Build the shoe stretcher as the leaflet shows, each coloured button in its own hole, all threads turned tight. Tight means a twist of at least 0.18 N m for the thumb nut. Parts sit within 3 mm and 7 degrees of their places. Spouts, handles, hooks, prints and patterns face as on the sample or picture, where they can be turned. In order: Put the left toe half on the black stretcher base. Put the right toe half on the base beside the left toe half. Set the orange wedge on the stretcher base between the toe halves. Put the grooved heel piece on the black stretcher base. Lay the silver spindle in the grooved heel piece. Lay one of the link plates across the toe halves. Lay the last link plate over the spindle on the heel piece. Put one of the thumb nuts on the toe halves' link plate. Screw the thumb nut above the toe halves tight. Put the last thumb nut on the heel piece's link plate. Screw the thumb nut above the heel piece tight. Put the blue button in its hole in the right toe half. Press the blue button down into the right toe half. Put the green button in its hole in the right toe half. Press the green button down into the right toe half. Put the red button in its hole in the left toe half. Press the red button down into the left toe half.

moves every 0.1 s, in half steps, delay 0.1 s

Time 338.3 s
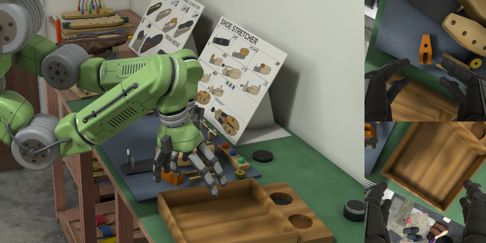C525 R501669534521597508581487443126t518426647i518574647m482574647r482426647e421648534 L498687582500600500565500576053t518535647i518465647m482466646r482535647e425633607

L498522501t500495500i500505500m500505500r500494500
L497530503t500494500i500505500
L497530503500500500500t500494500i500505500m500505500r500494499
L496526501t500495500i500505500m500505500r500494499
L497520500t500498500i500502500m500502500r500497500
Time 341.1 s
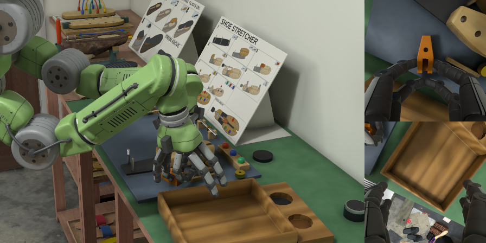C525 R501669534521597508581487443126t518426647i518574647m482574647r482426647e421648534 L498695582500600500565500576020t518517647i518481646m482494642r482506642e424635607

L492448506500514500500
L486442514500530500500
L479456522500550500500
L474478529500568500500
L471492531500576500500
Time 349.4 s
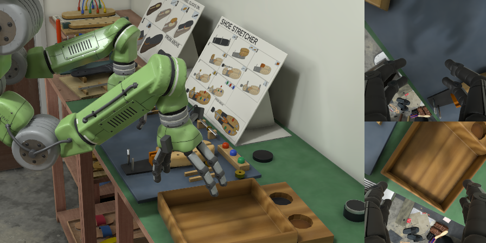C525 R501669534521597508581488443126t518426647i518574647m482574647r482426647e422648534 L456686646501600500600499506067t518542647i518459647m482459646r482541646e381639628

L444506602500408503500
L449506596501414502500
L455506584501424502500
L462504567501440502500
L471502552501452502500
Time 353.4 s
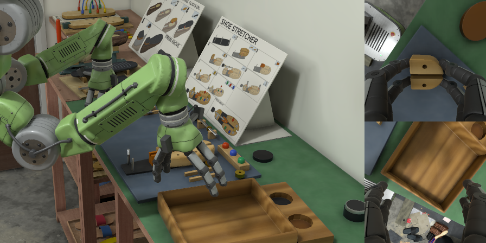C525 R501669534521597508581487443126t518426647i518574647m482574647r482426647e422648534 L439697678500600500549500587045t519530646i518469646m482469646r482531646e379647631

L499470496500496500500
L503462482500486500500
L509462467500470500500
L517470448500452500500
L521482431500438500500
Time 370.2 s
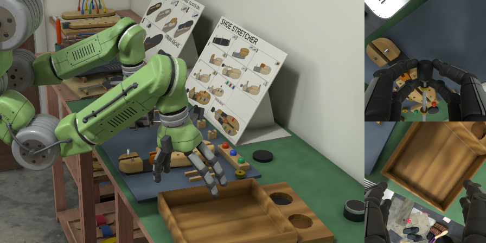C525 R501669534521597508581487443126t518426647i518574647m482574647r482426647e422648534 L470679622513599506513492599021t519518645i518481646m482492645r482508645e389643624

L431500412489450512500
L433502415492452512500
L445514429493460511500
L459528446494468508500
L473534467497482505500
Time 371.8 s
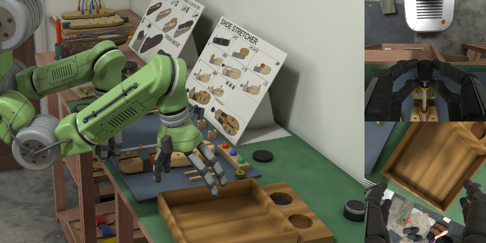C525 R501670534521597508581487443126t518426647i518574647m482574647r482426647e422648534 L450688596497600499464500593020t519518645i518481646m482492645r482508645e382648621

L497508500e497502500
L497510500e498506501
L498508501
L498508501
L497508500
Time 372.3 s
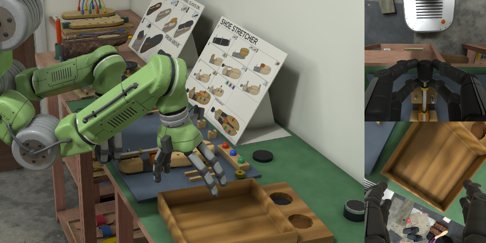C525 R501669534521597508581487443126t518426647i518574647m482574647r482426647e422648534 L450691596497600499463500593020t519518645i518481646m482492645r482508645e381649622

L497510500
L497510500
L497510500
L498508501m500526485r500475487
hold
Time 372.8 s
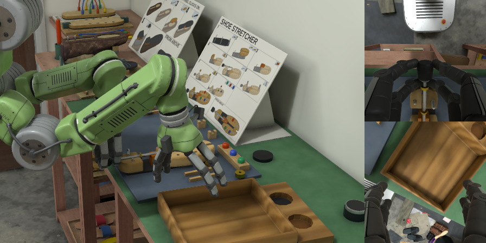C525 R501669534521597508581487443126t518426647i518574647m482574647r482426647e422648534 L449694596497600499463500593020t519518645i518481646m482492645r482508645e381650622

hold
L497498500
hold
Lt500482492i500528487m500520490r500481490
Lt500494498i500510497m500507497r500493497
Lt500501500i500500501m500499500r500501500
Lt500501500i500499500m500499500r500501500
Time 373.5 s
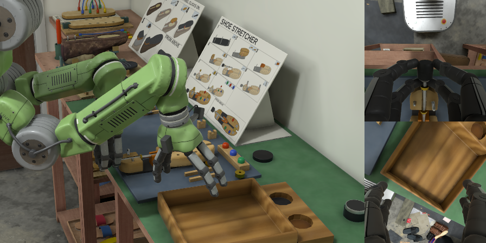C525 R501669534521597508581487443126t518426647i518574647m482574647r482426647e422648534 L450694596497600499463500593023t519520646i518481646m482491645r482509646e381651622

Lt500501500i500498500m500499500r500501500
Lt500502499i500498499m500499499r500501499
Lt500505500i500495500m500493500r500507500
Lt500509500i500492500m500484500r500518500
Lt500506501i500494500m500481500r500520500
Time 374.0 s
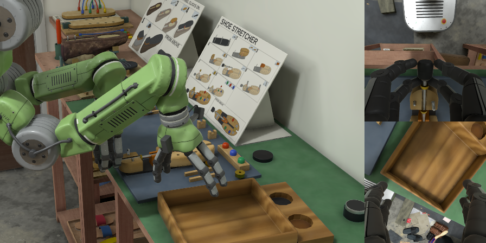C525 R501669534521597508581487443126t518426647i518574647m482574647r482426647e422648534 L450694596498600499463500593031t519524646i518477646m482486645r482513646e381651622

Lt500502501i500498501m500489501r500512501
Lt500498501m500496501r500503501
Lm500501501
Lt500499500i500501500r500498500
hold
hold
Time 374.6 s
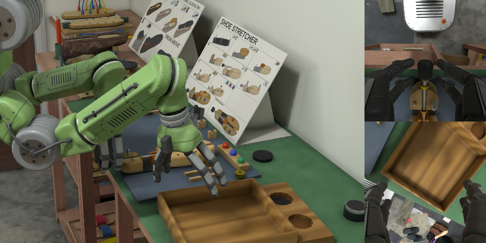C525 R501669534521597508581487443126t518426647i518574647m482574647r482426647e422648534 L450694596498600499463500593037t519526647i518473647m482473647r482527647e381651622

hold
L498496501
L498484501
L497470500
L497454500
L497446500
L497452500
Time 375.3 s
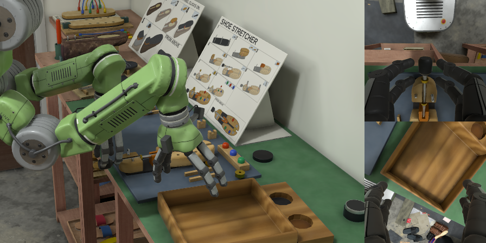C525 R501669534521597508581487443126t518426647i518574647m482574647r482426647e422648534 L450688596498600499463500593037t519526647i518473647m482473647r482527647e381648622

L497466500
L498482501
L498494501
hold
hold
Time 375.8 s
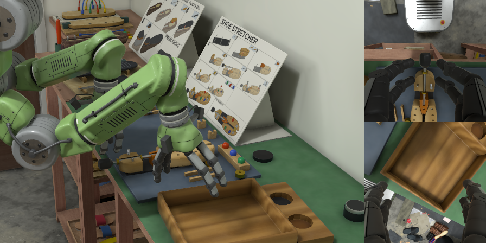C525 R501669534521597508581487443126t518426647i518574647m482574647r482426647e422648534 L450681596498600499463500593037t519526647i518473647m482473647r482527647e382643621

Lt500503501i500498501m500498501r500502501
Lt500514503i500486503m500487503r500514503
Lt500530503i500469503m500470503r500531503
Lt500537501i500459500m500459500r500541500
Lt500532498i500465497m500464497r500535497
Lt500519497i500479496
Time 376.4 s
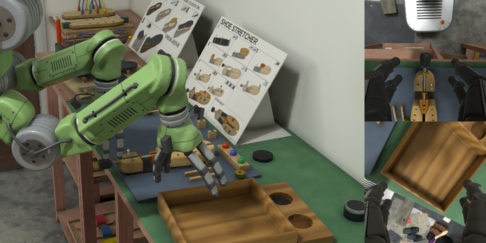C525 R501669534521597508581487443126t518426647i518574647m482574647r482426647e422648534 L450681596498600499463500593113t519564649i518435649m482435649r482565649e382643621

Lt500511497m500491497
hold
Lt499502499
hold
L498500507500504500500t500491500i500505500m500506500r500495500
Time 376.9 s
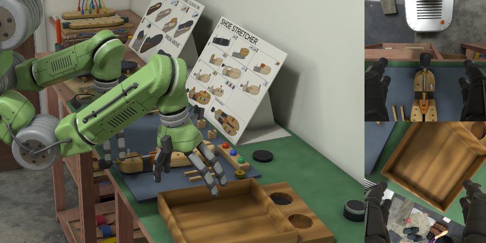C525 R501669534521597508581487443126t518426647i518574647m482574647r482426647e422648534 L450681596498600499463500593126t518574647i518426647m482426646r482573647e382643621

L501500520500508500500t500487500i500511500m500511500r500489500
L506504539500516500500i500511500m500512500r500489500
L510506559499524498500t500491499i500510499m500511499r500490499
L515510581499532498500t500494500i500510500m500511500r500490500
L518510599500540497500t500495500i500510500m500512500r500489500
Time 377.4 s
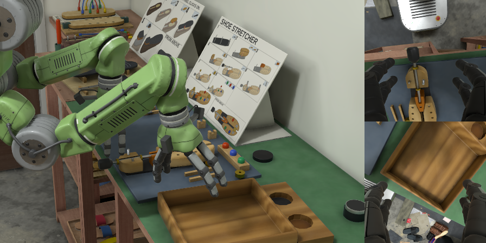C525 R501669534521597508581487443126t518426647i518574647m482574647r482426647e422648534 L452682608498600498480501598101t518558646i518441647m482442646r482558647e381642623

L520512610500546497500t500495500i500511500m500513500r500488500
L521514617502550499500t500494500i500511500m500512498r500489500
L523514620502552499500t500493500i500511497m500512493r500489495
L525512622500552497500t500492500i500511492m500513487r500488490
L523512620502550496500t500492499i500512486m500512486r500488485
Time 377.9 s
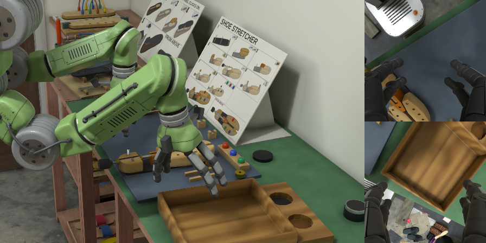C525 R501669534521597508581487443126t518426647i518574647m482574647r482426647e422648534 L459686639498600498526502597074t518549647i518459644m482462640r482540643e386640628

L523514620502550496500t500491495i500511486m500511490r500489488
L523514620503552497500t500491492i500510491m500510496r500490493
L525512622503552497500t500491488i500510496m500508499r500490497
L523512620503550497500t500489488i500509499r500494499
L523512613503548497500t500490492i500506500r500495500
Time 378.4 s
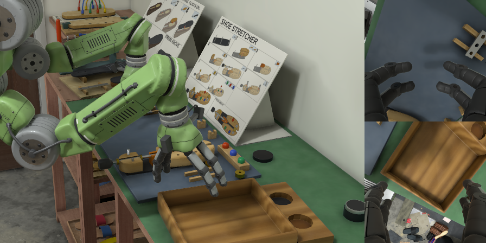C525 R501669534521597508581487443126t518426647i518574647m482574647r482426647e422648534 L466690671499600499567502574043t518534635i518475631m482476631r482525631e398637638

L521510602503542497500t500492496i500503500
L517508584503536497500t500494499m500501500r500498500
L512504562502526499500t500495500
L507502541502518499500t500496500
L503500523502510499500
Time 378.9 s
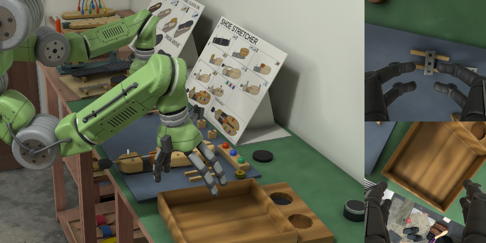C525 R501669534521597508581487443126t518426647i518574647m482574647r482426647e422648534 L470692692499600499586501552030t518523631i518477631m482478631r482522631e406633649

hold
L498498501
L499498498502500499500
hold
hold
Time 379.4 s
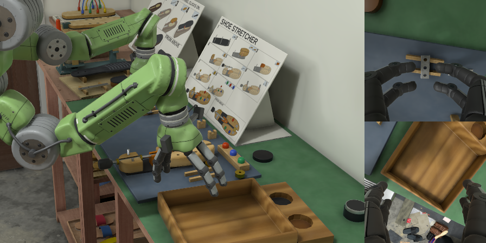C525 R501669534521597508581487443126t518426647i518574647m482574647r482426647e422648534 L470692693500600500587500550029t518522631i518477631m482478631r482522631e406633650

hold
L497510500
L497522500
L497530500
L499532498
L499528498
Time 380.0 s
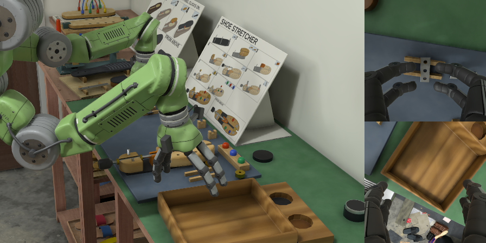C525 R501669534521597508581487443126t518426647i518574647m482574647r482426647e422648534 L470697693500600500587500550029t518522631i518477631m482478631r482522631e406635649

L499520498
L497510500
hold
hold
hold
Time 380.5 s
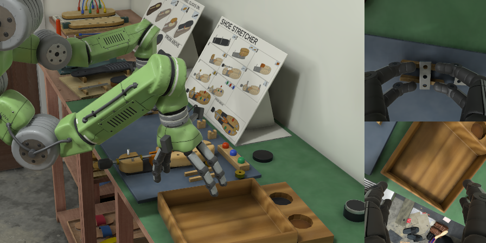C525 R501669534521597508581487443126t518426647i518574647m482574647r482426647e422648534 L470701693500600500586500550028t518522631i518478630m482478630r482522630e406636649

Lt500495500i500505500m500505500r500495500
Lt500490500i500510500r500490500
Li500505500r500495500
Lt500498500i500505500m500505500r500495500
L499502498t500504500i500500501m500505500r500497500
Lt500505500
